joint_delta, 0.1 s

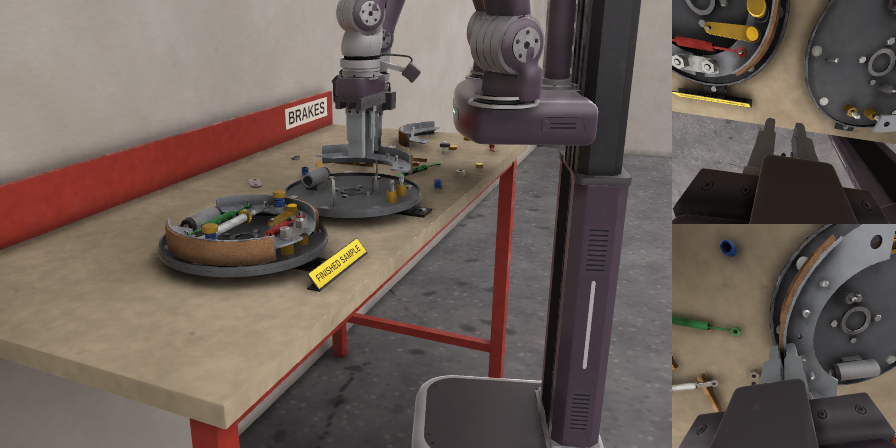R joints -42 18 33 102 2 26 -125, 324 53 952, 1 3 -100, 24 97 3, 8. L joints 34 9 20 120 0 30 -53, 310 360 1012, 1 1 -100, -33 -94 -1, 24. Torso joints 750. Base. Camera 161 1505 1269, 16 -93 -32, -99 -16 -2

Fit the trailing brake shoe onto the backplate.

R502500502501513493486492 L500500500500500499499500 B500500500
